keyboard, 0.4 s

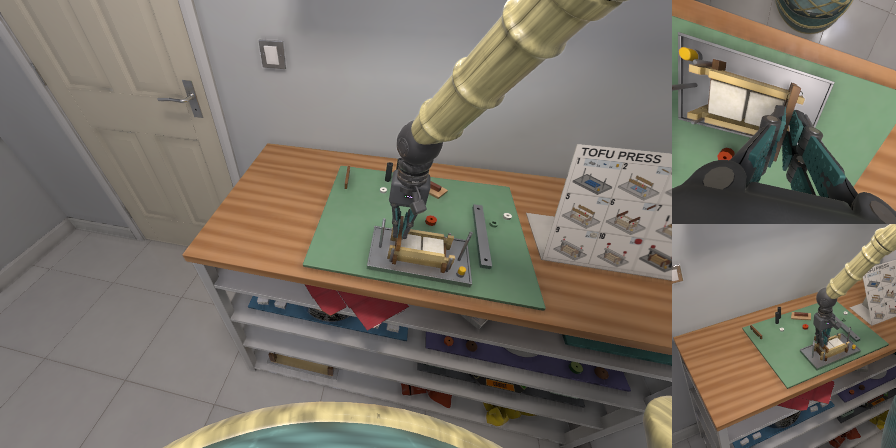R 162 529 533, 0 100 0, -97 0 23, 8. Base. Camera 640, 0 70 72, 100 0 0

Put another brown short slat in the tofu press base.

> f21 x8
